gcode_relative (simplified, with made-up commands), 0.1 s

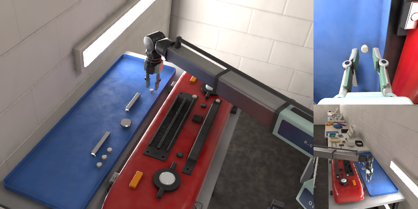R 297 -885 32, 0 0 -100, -66 75 0, 31. Base. Camera 917 268 1006, -38 -67 -64, -89 45 6

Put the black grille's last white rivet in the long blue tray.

G91 G1 X-8.3 Y14.3 Z13.0
